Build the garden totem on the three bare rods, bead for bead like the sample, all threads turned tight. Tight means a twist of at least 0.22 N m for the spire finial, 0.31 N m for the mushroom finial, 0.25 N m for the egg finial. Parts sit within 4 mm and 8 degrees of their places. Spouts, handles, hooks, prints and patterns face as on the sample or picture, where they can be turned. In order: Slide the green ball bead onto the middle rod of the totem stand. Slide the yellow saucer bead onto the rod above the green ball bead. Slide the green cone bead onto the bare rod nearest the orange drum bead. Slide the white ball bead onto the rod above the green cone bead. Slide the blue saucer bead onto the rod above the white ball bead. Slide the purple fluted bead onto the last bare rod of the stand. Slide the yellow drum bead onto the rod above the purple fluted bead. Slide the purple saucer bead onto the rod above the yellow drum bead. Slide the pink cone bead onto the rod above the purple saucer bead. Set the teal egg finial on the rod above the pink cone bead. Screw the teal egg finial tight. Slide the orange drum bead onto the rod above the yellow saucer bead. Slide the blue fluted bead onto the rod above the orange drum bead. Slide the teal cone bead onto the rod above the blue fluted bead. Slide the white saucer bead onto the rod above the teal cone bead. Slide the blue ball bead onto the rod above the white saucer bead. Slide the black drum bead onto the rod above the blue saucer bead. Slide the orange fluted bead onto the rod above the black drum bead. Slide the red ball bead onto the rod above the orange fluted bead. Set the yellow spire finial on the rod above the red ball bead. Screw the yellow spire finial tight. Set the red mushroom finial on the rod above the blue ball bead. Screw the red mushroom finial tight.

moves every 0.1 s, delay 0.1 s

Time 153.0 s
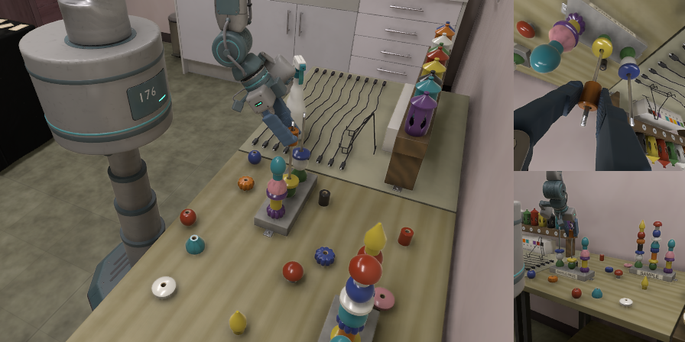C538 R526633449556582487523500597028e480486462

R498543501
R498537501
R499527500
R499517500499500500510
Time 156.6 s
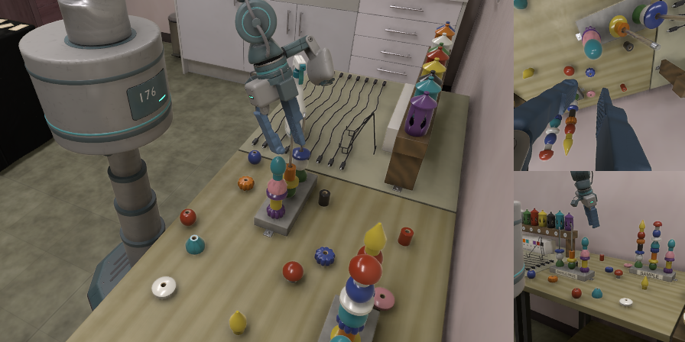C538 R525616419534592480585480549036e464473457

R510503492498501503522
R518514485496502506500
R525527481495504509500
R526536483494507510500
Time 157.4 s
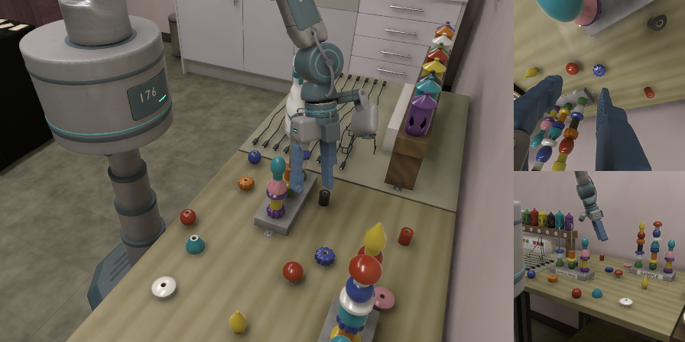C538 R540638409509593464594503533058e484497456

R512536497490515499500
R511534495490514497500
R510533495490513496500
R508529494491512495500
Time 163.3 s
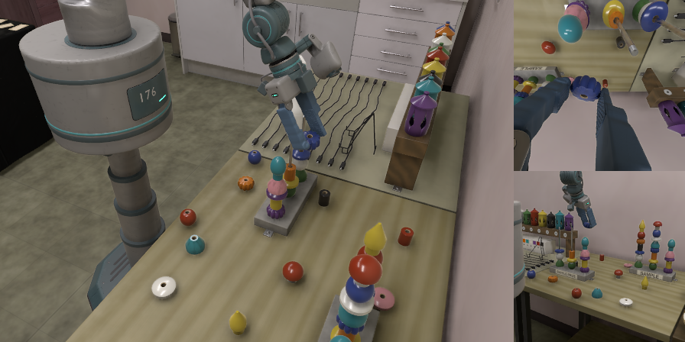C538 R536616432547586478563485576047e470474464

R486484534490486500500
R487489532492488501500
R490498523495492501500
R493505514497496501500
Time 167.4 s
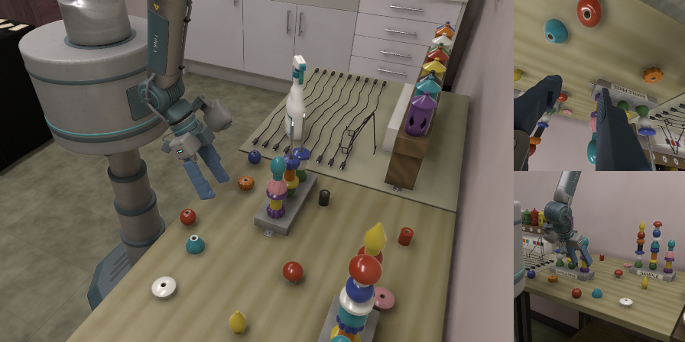C538 R480654431549586483537498593059e463507424

R463519472499504496500
R469520474499504496500
R482519482
R494515489499501499500
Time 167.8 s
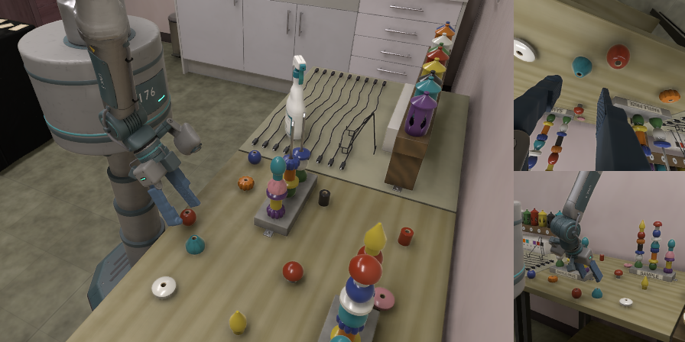C538 R464663418553582480541496591059e439519406

R500508496
R500502499
R499499501
hold
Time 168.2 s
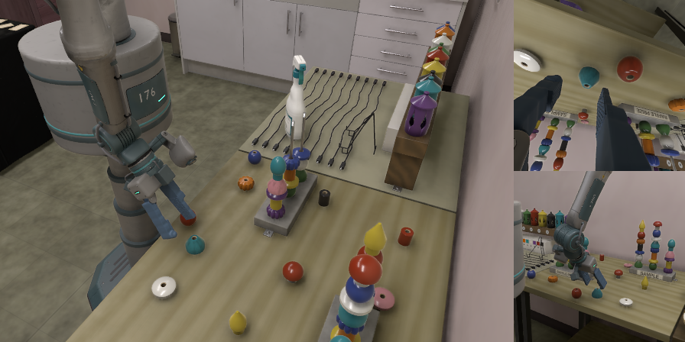C538 R462667415554582479541496591059e435524403

hold
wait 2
R500498502
hold
hold
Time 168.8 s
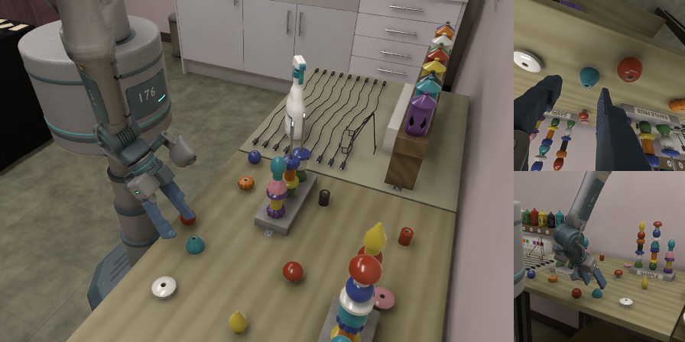C538 R462667415553582479542496591059e436524404

R500499501
hold
R502503500
R506509498
R511517496
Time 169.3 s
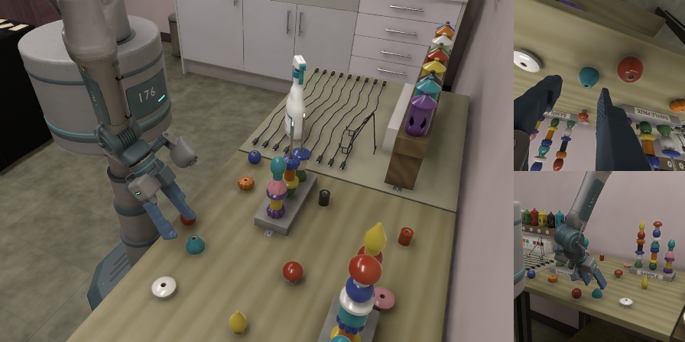C538 R463668415553582479542496591059e436524404

R516525493
R516526493
R511519494
R506510496
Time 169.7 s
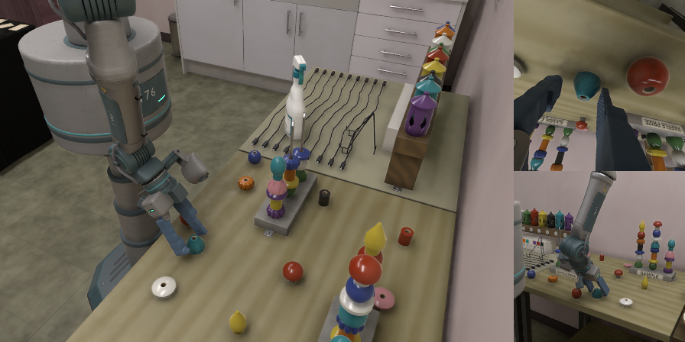C538 R470679411553582479541496591059e442533405

R502503498
hold
hold
R499499501500500500460
R499499501500500500460
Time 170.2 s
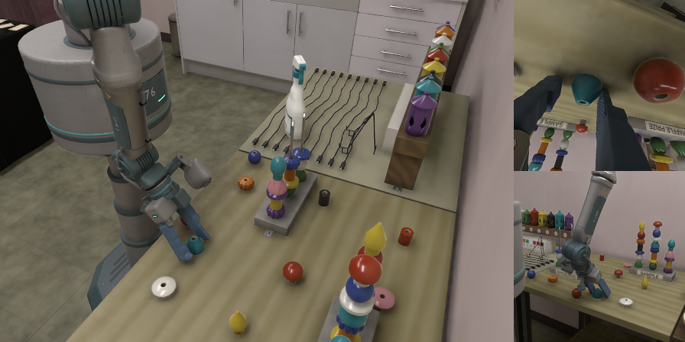C538 R471681410553582479542496591059e444536405

R499499501499500500460
R500499501499500500460
R500499502500500500490
R500499501500500500490
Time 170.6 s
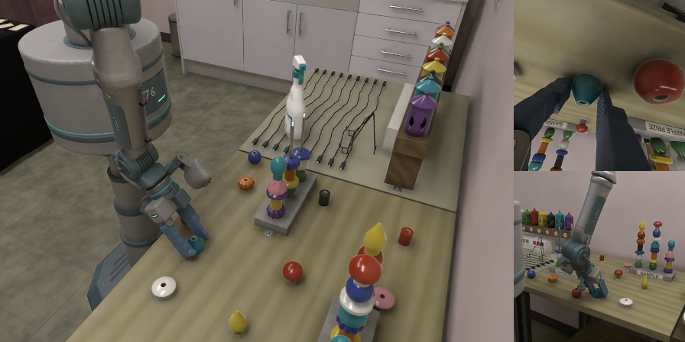C538 R471681410553582478542497591045e444536405

R500499501500500500490
hold
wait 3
R499490501
R499480501
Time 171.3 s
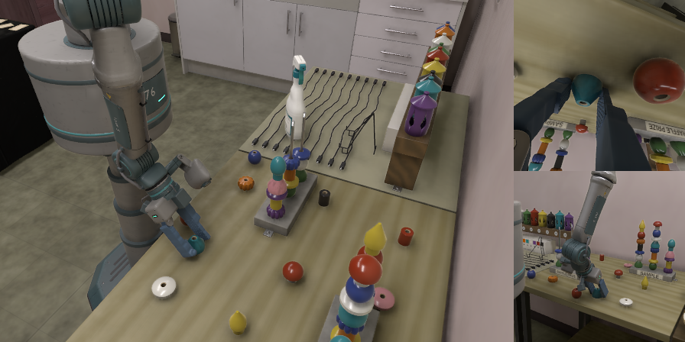C538 R471681410553582479542496591045e444536405

R501468502500501501500
R503458504500502502500
R507451507500502503500
R512450510500501504500
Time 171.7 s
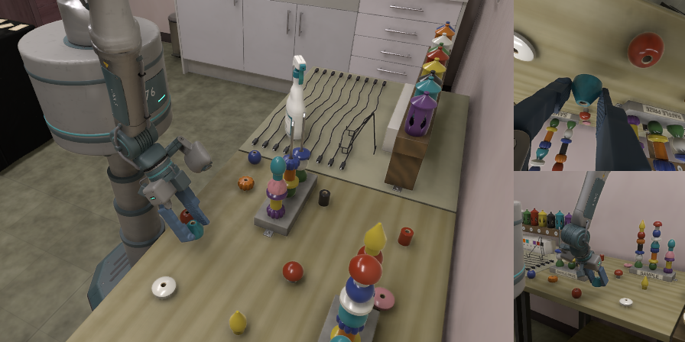C538 R472666411551583478544497590045e445522408

R519452514499500504500
R525456518499499503500
R530461522499499503500
R533465524499498502500
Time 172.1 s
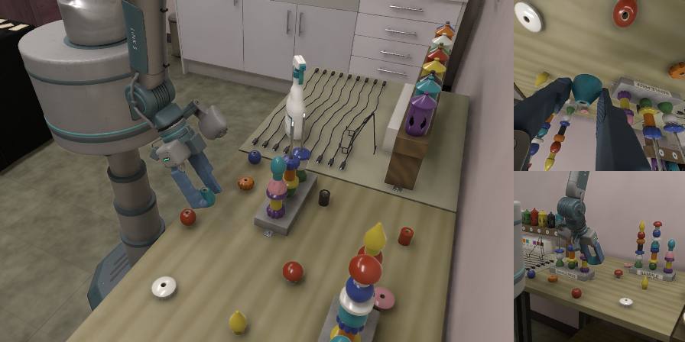C538 R481646417546585477544500590045e454499422

R535467525499498501500
R535468526499499501500
R536469526499500500500
R537469526499500498500
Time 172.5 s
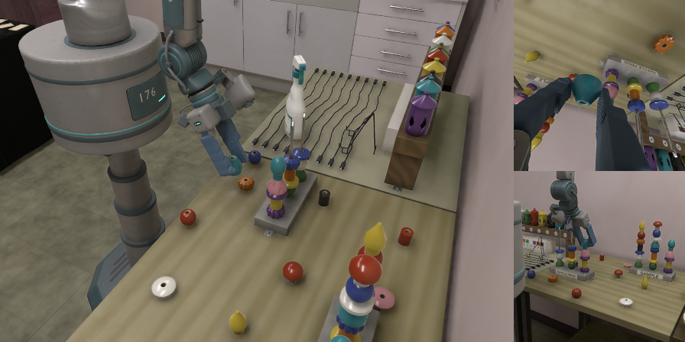C538 R496632428545586476543503590045e464483442

R537469526500500497500
R537469526500501497500
R537469525501501496500
R537471525501500495500
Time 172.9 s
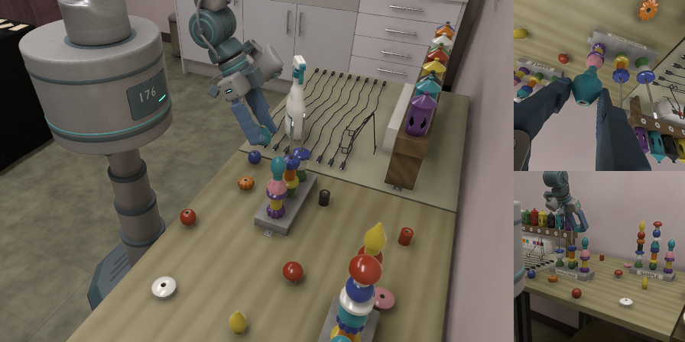C538 R513619439547585475544501590045e467473461

R535476524501499495500
R531482522501499496500
R521493516501499497500
R512502509
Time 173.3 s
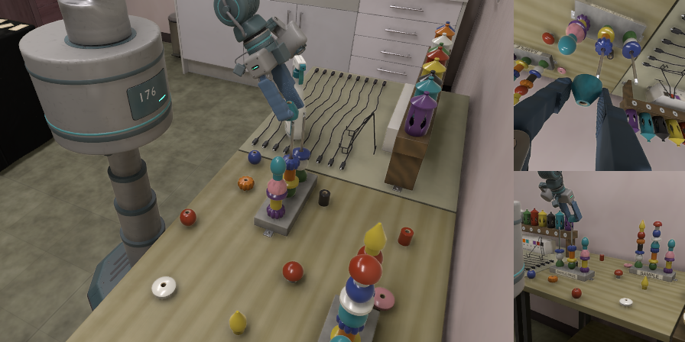C538 R528610449552582477544497590045e466467473

R504504503
R500501500
hold
hold
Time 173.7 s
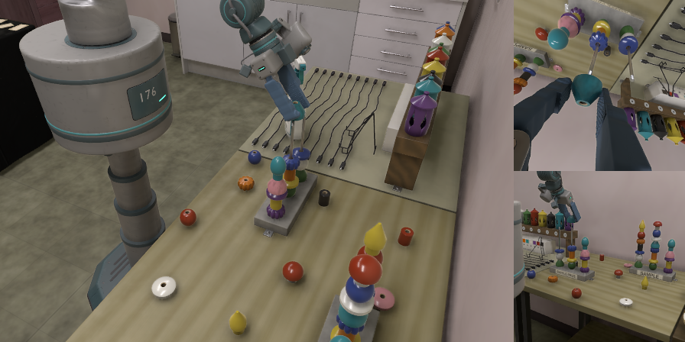C538 R530612450553582478543497590045e468469474

hold
hold
R498499499
hold
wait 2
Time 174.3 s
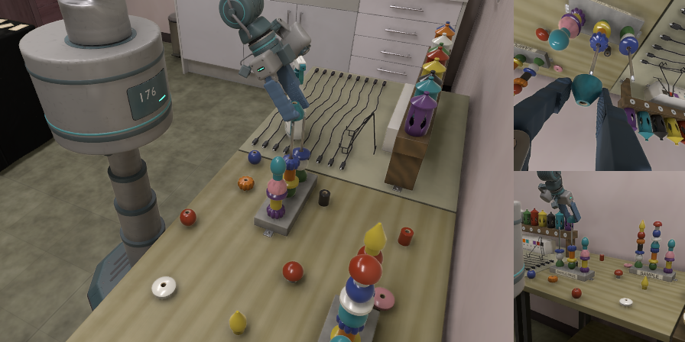C538 R529612450553582478543497590045e468469474

R498504500
R498510500
R499514500
R499517501
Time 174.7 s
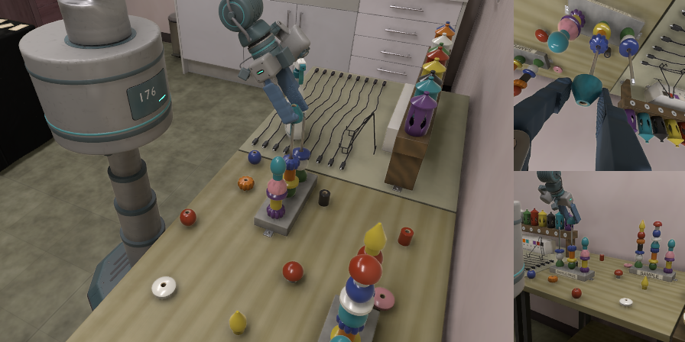C538 R529615450553582478543497590045e470471473

R498527501
R498537500
R499542500
R499540500
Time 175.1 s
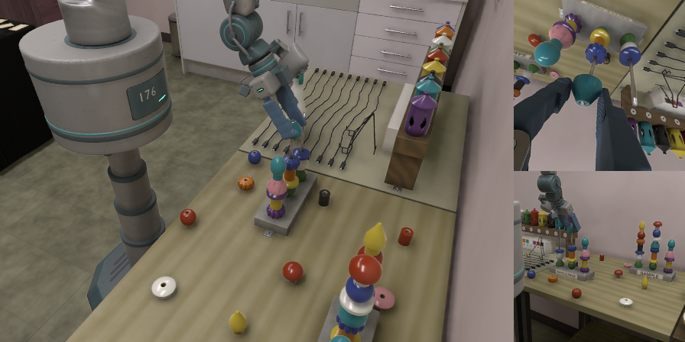C538 R529627450553582478543497590045e479481470

R498530501
R498519501500500500510
R498508501500500500508
hold
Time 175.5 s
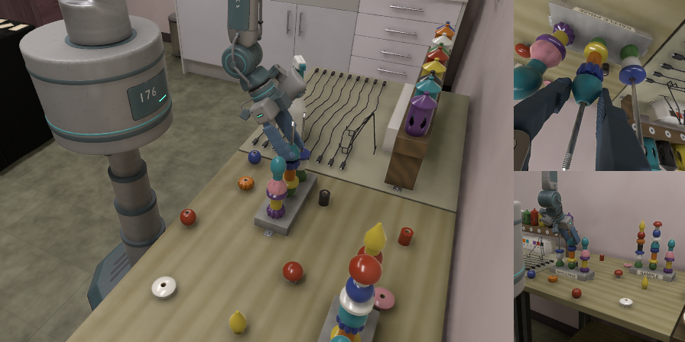C538 R529641450553582478543497590045e487494467

R499499500
hold
hold
hold
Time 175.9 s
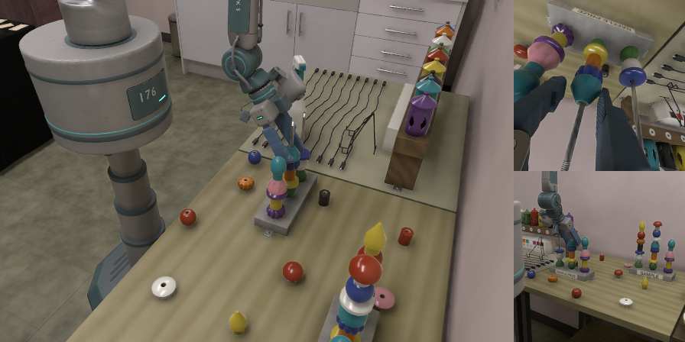C538 R529642450553582478543497590053e487495467

R494493503
R487488506
R477483506
R468483502501500501500
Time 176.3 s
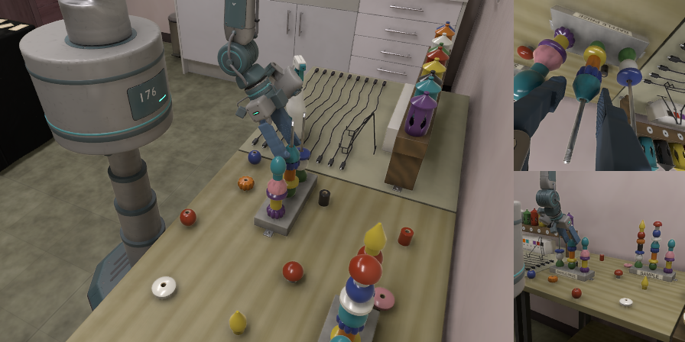C538 R526639452553582478543497590053e486492468

R463491490501501502500
R461502478502502504500
R461511470503502504500
R461514467503502503500
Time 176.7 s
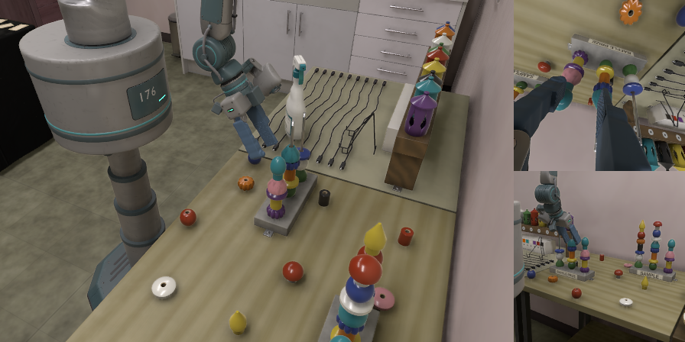C538 R510637446549584479545496589053e480488461

R461514466503501503500
R462513467503501502500
R462514467503501501500
R463514467503501500500
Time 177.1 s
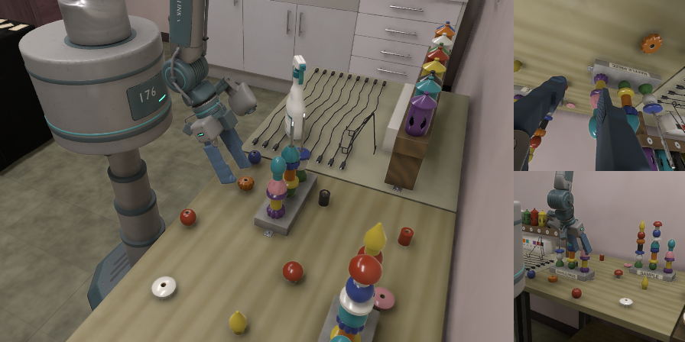C538 R493644431546587482546494588053e470492440

R463514466502501500500
R464513466501501499511
R464513467501501498500
R464513467500501498500
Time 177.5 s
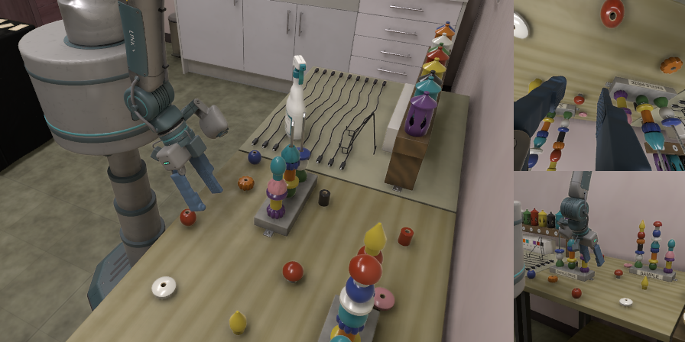C538 R477650416548587484547490588053e453499421

R464513467499500498500
R464514467498500497500
R464514466497500497500
R466515467496500498500
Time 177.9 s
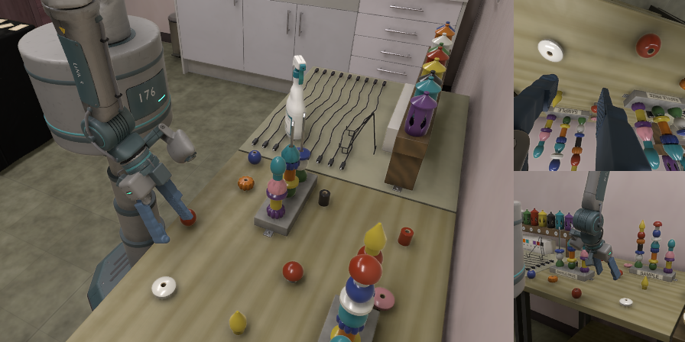C538 R461657401551584483546489588064e432507408

R470517468495500499500
R476519471495500499500
R487517479
R496514488499500500500
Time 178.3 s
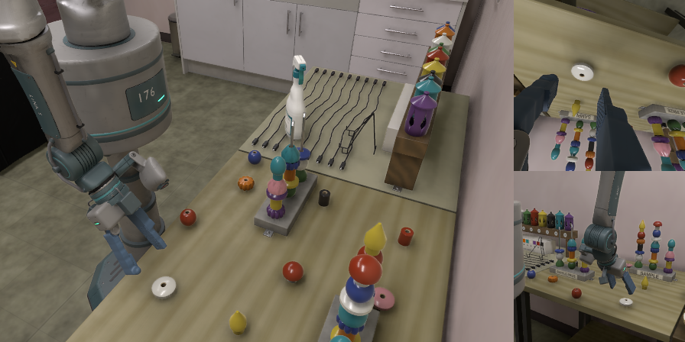C538 R449665387553582479545494589064e415516401

R501507495
R501501499499500500500
hold
hold
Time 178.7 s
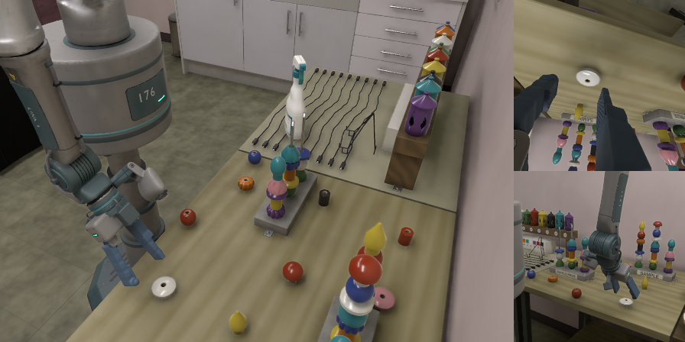C538 R449668385554582478545494589064e414520400

hold
hold
R500498502
R500498503
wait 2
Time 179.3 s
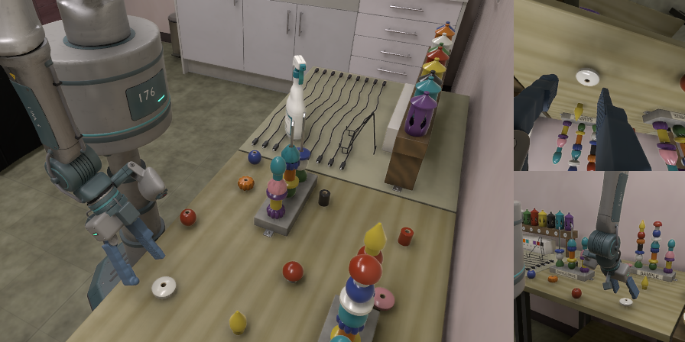C538 R449668385553582478545494589064e414520400

hold
R504506499
R509514497
R514522495
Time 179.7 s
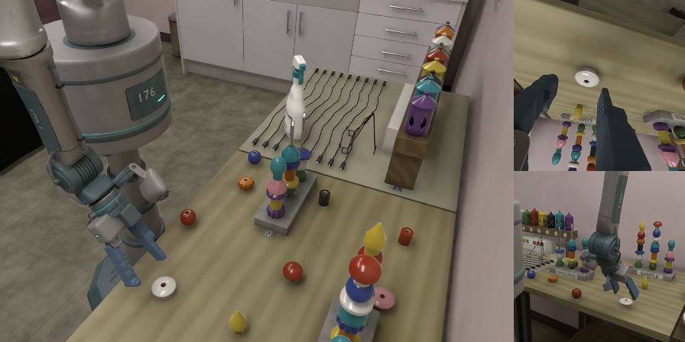C538 R451670385554582478545494589064e415521399

R516525494
R514521494
R509514494
R503506497
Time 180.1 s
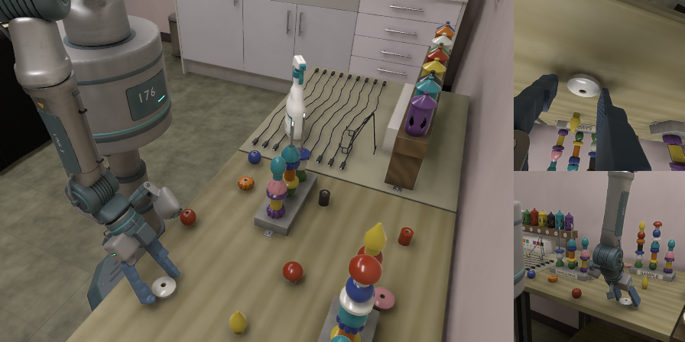C538 R457680382554582478545494589064e420532399

R500501500
hold
R500500501500500500460
R500500501500500500460
R500500501500500500460
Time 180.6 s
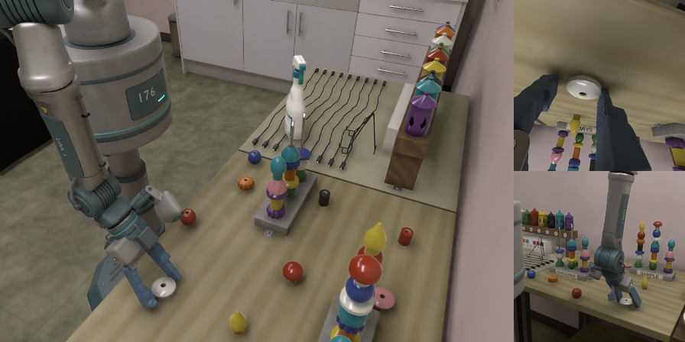C538 R457681381554582478545494589064e421533398

hold
R500500501500500500460
R500500501500500500490
R500500501500500500490
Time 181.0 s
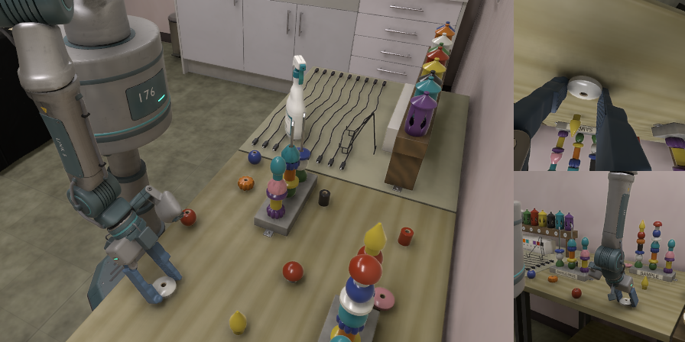C538 R457681381554582479545494589050e421533398

R500500501500500500490
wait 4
R500492501
R500482502
R502468504500501501500
R505459507500502502500
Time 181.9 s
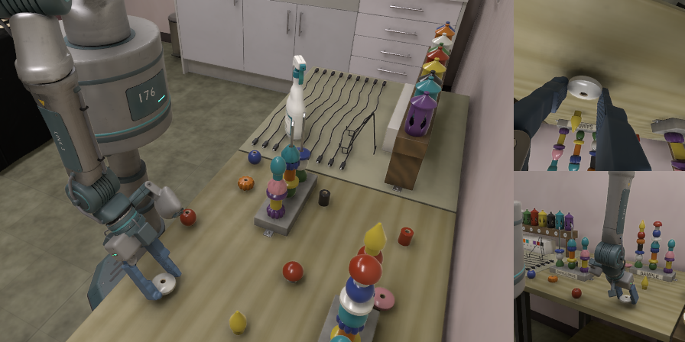C538 R458676381553582478545494589050e421530399

R513456514501502502500
R521458522501501502500
R527464528501500503500
R530470532502499503500
